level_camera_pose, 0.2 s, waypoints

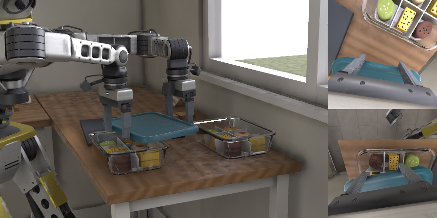R -141 375 1380, -1 100 -1, -55 0 83, 93. L 38 374 1498, 2 100 1, 56 0 -83, 93. Base. Camera 1268, -1 22 97, 100 3 0
R465594595499600499445500583093 L509594625502600501556500417093 B500500500

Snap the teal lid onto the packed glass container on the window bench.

R456593597500600500454500589093 L502594621500600500547499411093
